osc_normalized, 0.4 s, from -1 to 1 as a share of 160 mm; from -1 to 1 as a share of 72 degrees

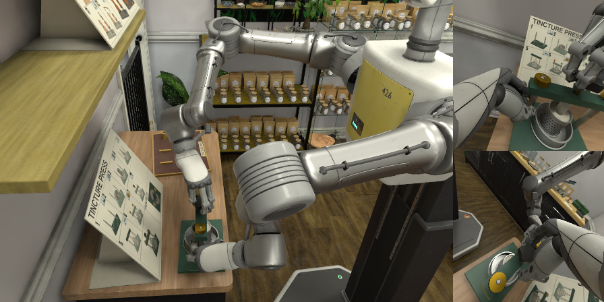R 561 -33 946, 0 0 -100, -31 95 0, 61, tips 12 12 134, 26 89 136, 7 89 135, -11 43 71. L 567 51 844, 20 -74 -64, -97 -26 0, 8, tips 16 -37 134, 26 -60 136, 7 -62 135, -11 -46 60. Base. Camera 611 691 1600, -14 -82 -56, -99 15 2

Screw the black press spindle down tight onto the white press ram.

[-0.002, 0.000, -0.001, -0.002, 0.002, 0.663, -0.18, 0.000, 0.000, 0.000, 0.000, 0.000, 0.000, 0.000, 0.000, 0.000, 0.000, 0.000, 0.000, 0.000, 0.002, 0.000, 0.000, 0.000, 0.000, 1.00, 0.003, -0.009, -0.005, -0.001, 0.001, -0.002, 0.004, 0.001, -0.001, 0.000, 0.000, 0.000, 0.000, 0.000, 0.000]
